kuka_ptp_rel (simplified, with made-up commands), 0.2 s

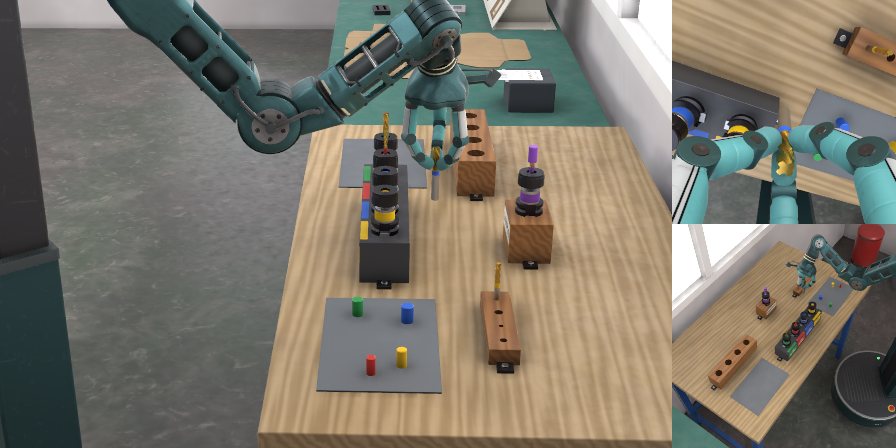R joints 30 33 94 40 -108 126, 517 -180 211, 0 -1 -100, -73 -68 1, 6, tips 0 -11 152, 11 6 151, -9 5 152. Torso joints 796. Base. Camera -518 -1400 849, 52 74 -42, 82 -57 -1

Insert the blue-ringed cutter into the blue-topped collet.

PTP_REL {A1 -5.30, A2 -0.81, A3 3.98, A4 0.71, A5 -2.35, A6 2.36}
GRIP(0.0)
